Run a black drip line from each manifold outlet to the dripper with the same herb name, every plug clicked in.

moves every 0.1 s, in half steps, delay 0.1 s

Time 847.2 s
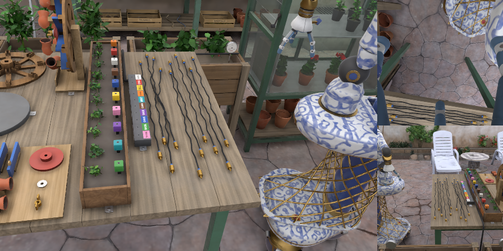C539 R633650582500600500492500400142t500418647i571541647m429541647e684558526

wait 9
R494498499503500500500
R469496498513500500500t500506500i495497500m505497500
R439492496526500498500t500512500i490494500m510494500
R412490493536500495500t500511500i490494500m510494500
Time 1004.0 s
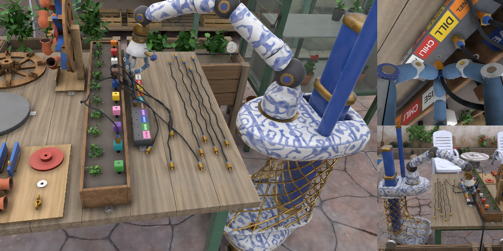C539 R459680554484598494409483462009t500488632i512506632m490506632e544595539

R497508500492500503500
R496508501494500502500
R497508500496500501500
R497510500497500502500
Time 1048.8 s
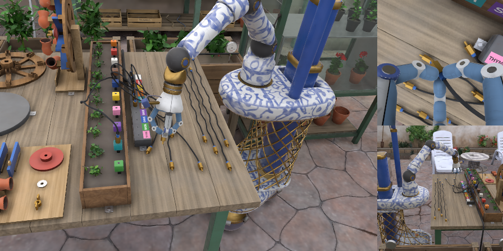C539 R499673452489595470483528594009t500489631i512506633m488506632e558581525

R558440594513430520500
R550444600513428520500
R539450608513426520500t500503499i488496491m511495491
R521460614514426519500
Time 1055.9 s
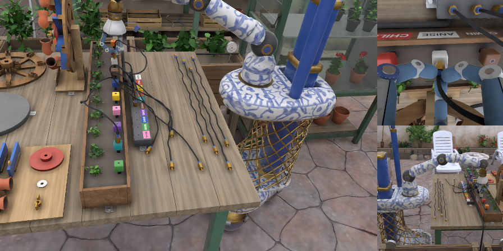C539 R437666569495599491467490406006t500487634i508506630m492505630e521601569

R496544495
R498544494
hold
hold
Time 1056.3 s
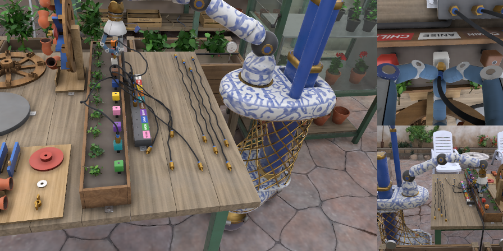C539 R437667569494599491467490406007t500488632i508509630m491504630e521601569

R494542492
R493540490
R492544489
R490550487
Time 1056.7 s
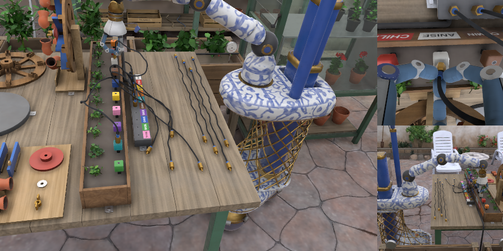C539 R437667569494599491467490406007t500488632i508509630m491504630e521601569

hold
hold
R494544492t500525479
hold
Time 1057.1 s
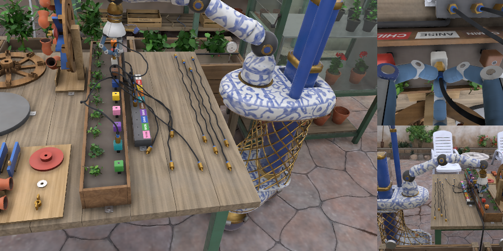C539 R437668568495599491467490406008t500488631i508509630m490505630e520602568

hold
hold
R498520497t500524481i474481471m527485471
R499500498t500518487i480485481m521488481
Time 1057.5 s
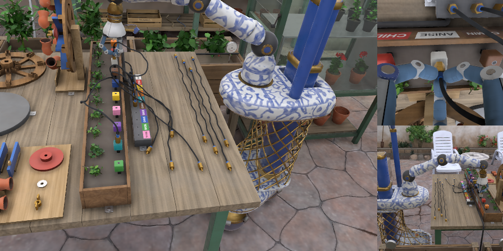C539 R437668568495599491467490406007t500488631i508509630m490505630e520602568

R499494498t500503496i496494495m505497495
R500490500t500492500i508502501m493505501
R501484504t500491500i511503501m490507501
R503482510t500491502i512504503m489507503
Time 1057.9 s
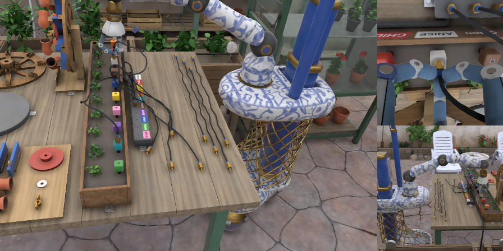C539 R437666568496599491467490406012t500484631i511508631m489506631e520603569

R506482518t500497501i506502502m495503502
R509476526i501501500
R514466532
R516458538
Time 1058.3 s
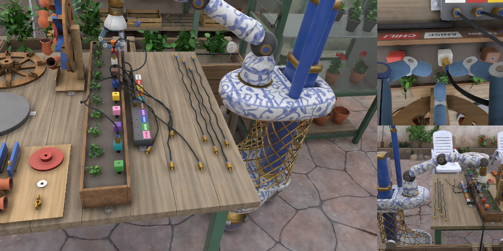C539 R438661572496599490467490406027t500479633i519511633m481511633e521600571

R522454546499506498500
R534450549498516497500
R565454536495528494500
R595458516492536493500
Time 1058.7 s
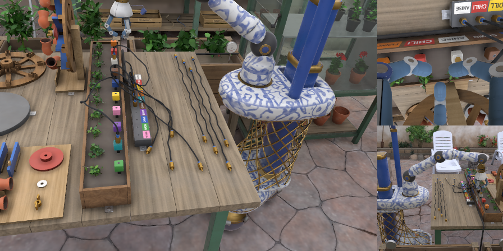C539 R444651582496599489459489410027t500479633i518511632m481511633e525594575

R613464500494540492500
R620470490494542492500
R618474477493546490500
R614478462493548488500
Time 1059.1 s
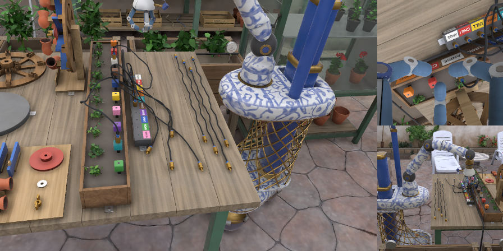C539 R469644582497599485433487427027t500479633i518511632m481511633e546573573

R598484437492548486500
R580490413492548486500
R561498394494546485500
R546502385494544485500
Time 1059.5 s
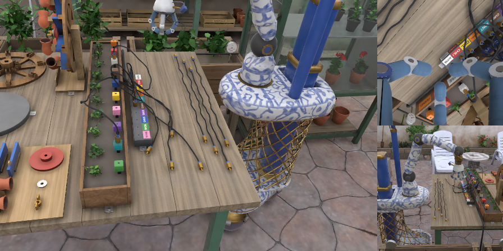C539 R490641567499598481410491457027t500479633i518511632m481511633e567563569

R538504381494544485500
R538504381495542486500
R537504380493542488500
R538504381493542488500
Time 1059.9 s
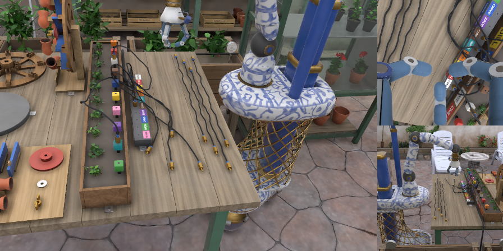C539 R499641541502597477401499489027t500479633i518511632m481511633e575560566

R537502382493542488500
R537504380493542488500
R538504381493542488500
R538504381493542488500
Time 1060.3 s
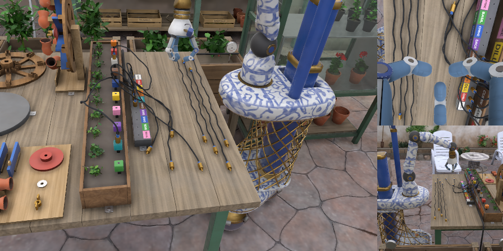C539 R508642515503596473403509521027t500479633i518511632m481511633e578560563

R538504381494542485500
R536504381495542484500
R536504381495540484500
R537502380495540484500
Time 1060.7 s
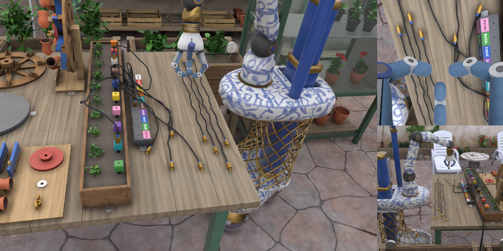C539 R517643490505595470416520550027t500479633i518511632m481511633e576561557

R538504381495542484500
R538504381495542484500
R537504380495540484500e490522440
R537504380495540484500e494526435
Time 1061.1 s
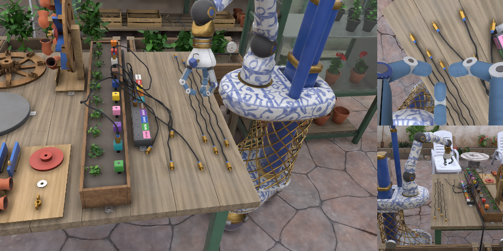C539 R526644464507594467439530573027t500479633i518511632m481511633e573564547

R537504380495540484500
R537504382495540484500
R534504392494538485500
R528504411494532489500
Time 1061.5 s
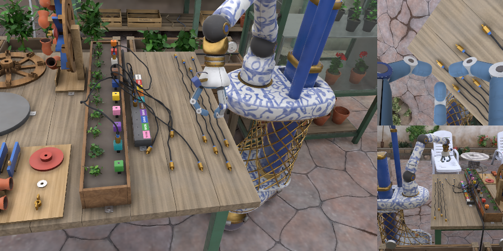C539 R535645438508592463468538587027t500479633i518511632m481511633e571571532

R516502448497518492500
hold
R499498498
R500500500498500501500
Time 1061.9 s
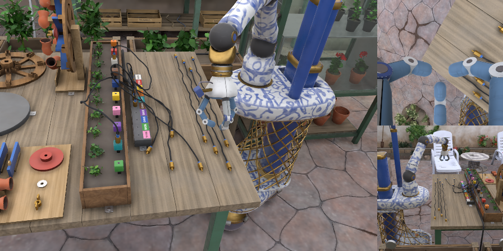C539 R538645429508592461480540589027t500479633i518511632m481511633e571576524

hold
hold
B500499500
B500492500
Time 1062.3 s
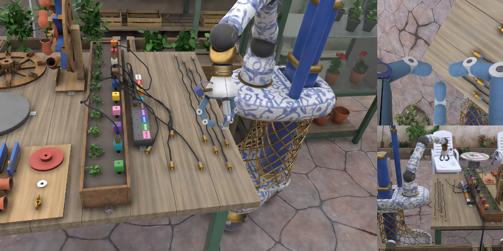C539 R538645429508591460480540589027t500479633i518511632m481511633e572576524

B500480499
B500466499
B500455499
B499449499
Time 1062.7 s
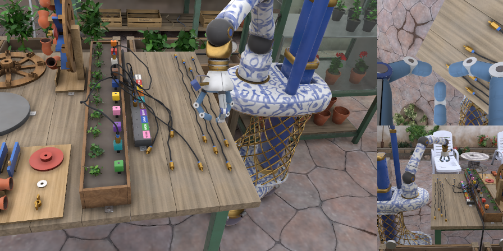C539 R535645439508591460480540589027t500479633i518511632m481511633e570576532

B499448499
R500498500 B500451499
B500459499
B500470499
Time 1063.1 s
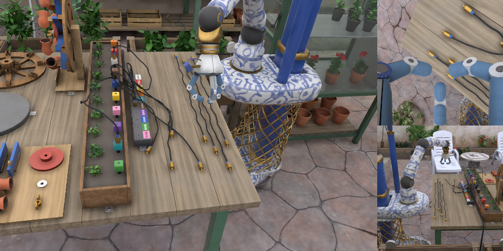C539 R530645462507591460480541589027t500479633i518511632m481511633e565576554

B500483500
hold
hold
hold
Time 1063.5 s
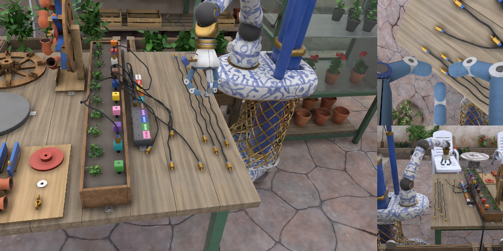C539 R529645468507591460480541589027t500479633i518511632m481511633e563576563

hold
hold
hold
R499530486496498498500
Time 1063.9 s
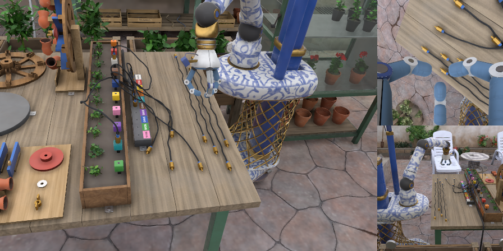C539 R529645467507591460480541589027t500479633i518511632m481511633e563576563

R500562470493498498500
R499588456490498497500
R502600449486496498500
R500608447485496496500
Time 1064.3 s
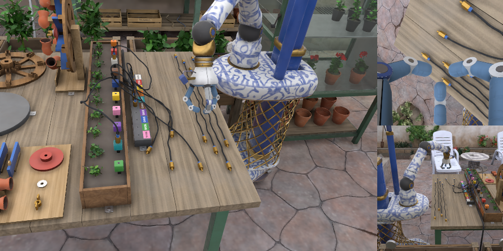C539 R529660460510589455480546587027t500479633i518511632m481511633e560580558

R502608449485496496500
R501602454486496498500
R502592463488498497500
R502578473489498498500
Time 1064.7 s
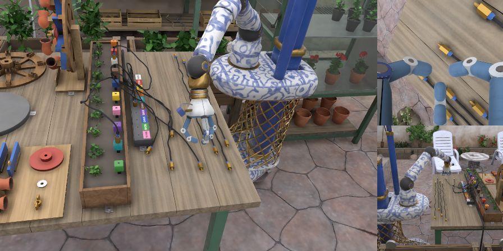C539 R530683449514584448478554581027t500479633i518511632m481511633e552593549

R502560483492498499500
R501532492494500499500
hold
hold
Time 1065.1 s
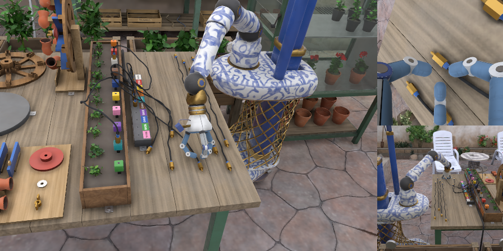C539 R530693445516581444479559578027t500479633i518511632m481511633e547602546

hold
R500510490500498500500
R500520480
R501524482500498500500
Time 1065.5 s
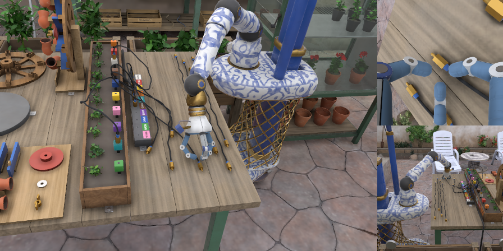C539 R530695444516581444478559578027t500479633i518511632m481511633e547603545

R502522489
R501512494
hold
hold
